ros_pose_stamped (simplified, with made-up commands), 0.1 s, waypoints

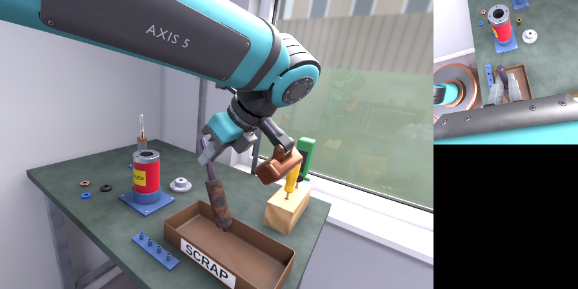R 620 194 992, -22 53 -82, 92 39 0, 11. Camera 415 -178 1168, 49 81 -32, 87 -49 9
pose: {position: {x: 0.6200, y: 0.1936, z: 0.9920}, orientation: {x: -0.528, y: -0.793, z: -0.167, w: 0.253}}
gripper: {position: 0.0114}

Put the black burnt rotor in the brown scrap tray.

pose: {position: {x: 0.6258, y: 0.1799, z: 0.9602}, orientation: {x: -0.533, y: -0.801, z: -0.150, w: 0.226}}
gripper: {position: 0.0000}
